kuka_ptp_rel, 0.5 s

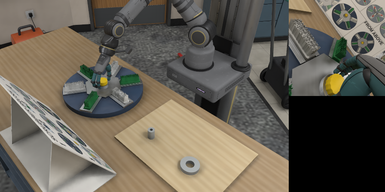R joints 73 36 63 103 -27 29 -15, 525 -127 47, -3 -2 -100, 98 20 -4, 50, tips 13 8 105, 18 71 106, 3 71 105. Torso joints 490. Base. Camera 1036 654 726, -53 -56 -63, -73 69 0

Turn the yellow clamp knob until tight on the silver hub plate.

PTP_REL {A1 -14.63, A2 21.63, A3 5.85, A4 -32.24, A5 -1.27, A6 42.28, A7 -48.18}
